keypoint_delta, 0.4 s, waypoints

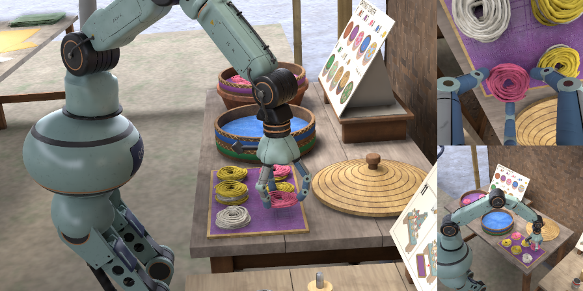R 89 631 1204, 0 100 0, 68 0 73, 73, tips 0 -45 147, 38 22 147, -38 22 146. Base. Camera 690, -3 38 92, 100 8 0

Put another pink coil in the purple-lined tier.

R505464589510500512490500490t500513498i484490496m516491496
